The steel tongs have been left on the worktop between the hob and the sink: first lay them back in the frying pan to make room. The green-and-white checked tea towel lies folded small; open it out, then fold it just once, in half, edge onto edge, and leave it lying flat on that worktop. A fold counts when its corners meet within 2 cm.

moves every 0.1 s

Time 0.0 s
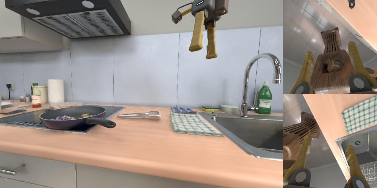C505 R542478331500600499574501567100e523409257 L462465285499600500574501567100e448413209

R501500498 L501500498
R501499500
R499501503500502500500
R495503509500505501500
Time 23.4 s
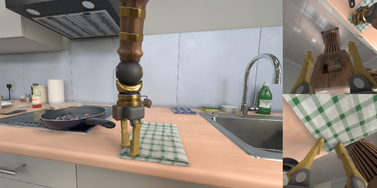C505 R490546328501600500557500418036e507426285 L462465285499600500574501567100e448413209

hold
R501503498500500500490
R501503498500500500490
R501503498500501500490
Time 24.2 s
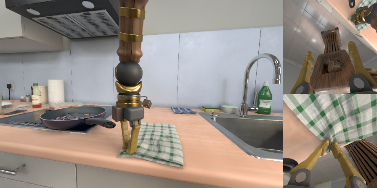C505 R490546327501600500557500418008e506426285 L462465285499600500574501567100e448412209

hold
R502501499500500501495
hold
hold
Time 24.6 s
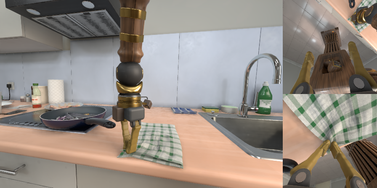C505 R490546327500600500557500418002e507426286 L462465285499600500574501567100e448412209

R501500498500500500500
hold
hold
R502497500
R503493502
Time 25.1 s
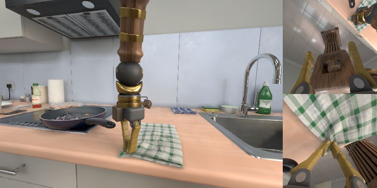C505 R490546327500600500557500418002e507426285 L462465285499600500574501567100e448412208

R504484505
R504477507
R505472508
R505472508
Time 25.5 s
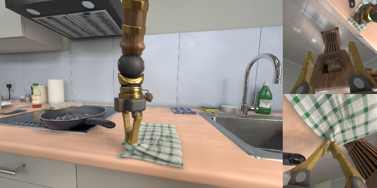C505 R491541329500600500557500418002e509423283 L462465285499600500574501567100e448412208

R505476507
R504483505
R502491502
hold
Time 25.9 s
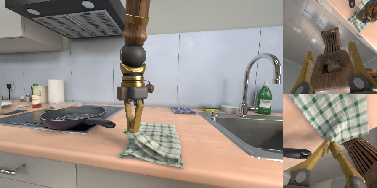C505 R492533332500600500557500418002e511421281 L462465285499600500574501567100e448412208

R501498499
hold
hold
R503495502
R505489507
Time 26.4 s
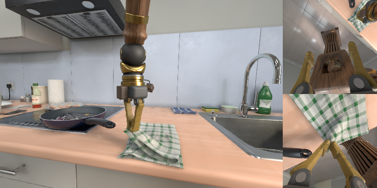C505 R492533332501600500557500418002e511420280 L462465285499600500574501567100e448412208

R509480514
R511472520
R513467524
R513466524
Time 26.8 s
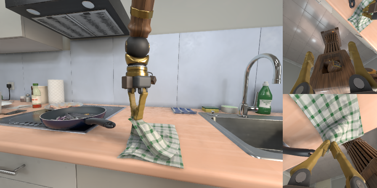C505 R495524339500600500557500418002e515418281 L462465285499600500574501567100e448412208

R512472519
R510480513
R506489507
hold
